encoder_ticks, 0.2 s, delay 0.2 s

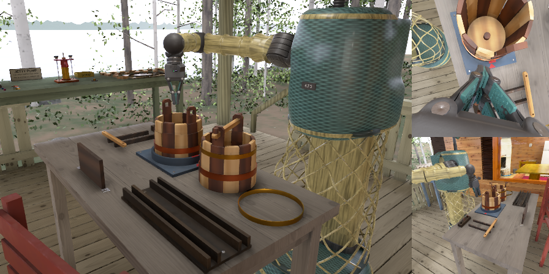R joints 121 87 62 130 -83 -78 -16, 538 -399 977, 14 20 -97, 84 -54 1, 0. Torso joints 623. Base. Camera 1326 687 1271, -63 -71 -32, -75 66 1
3428,3042,2755,3525,1099,1159,1871,0,623,0,0,2048

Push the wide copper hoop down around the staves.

3405,2963,2853,3499,1138,1087,2010,0,623,0,0,2048
